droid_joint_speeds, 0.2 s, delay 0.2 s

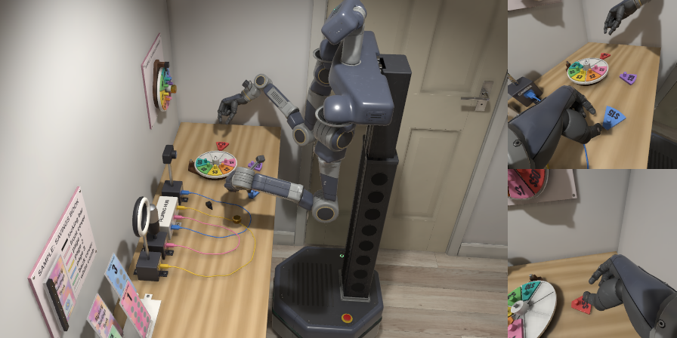R joints 9 15 34 97 35 -80 -2, 502 -324 918, 28 58 -76, 90 -43 0, 8, tips 16 30 125, 15 63 125, 7 44 74, -10 40 66, -21 39 59. L joints 37 5 -38 101 46 -89 -26, 377 60 861, -32 -34 -88, -73 68 0, 11, tips 15 -28 124, 15 -65 125, 6 -44 74, -10 -40 66, -21 -39 60. Torso joints 621. Base. Camera 242 1578 2148, 5 -79 -62, -100 -7 1

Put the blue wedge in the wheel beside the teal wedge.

[0.00, 0.00, 0.00, 0.00, 0.00, 0.00, 0.00, 0.91, 0.000, 0.000, 0.000, 0.000, 0.000, 0.000, 0.000, 0.000, 0.000, 0.000, 0.000, 0.000, 0.000, 0.000, 0.000, -0.01, -0.06, -0.01, 0.01, -0.04, 0.03, -0.02, 0.89, 0.000, 0.000, 0.000, 0.000, 0.000, 0.000, 0.000, 0.000, 0.000, 0.000, 0.000, 0.000, 0.000, 0.000, 0.000, 0.000, 0.000, 0.000, 0.00]
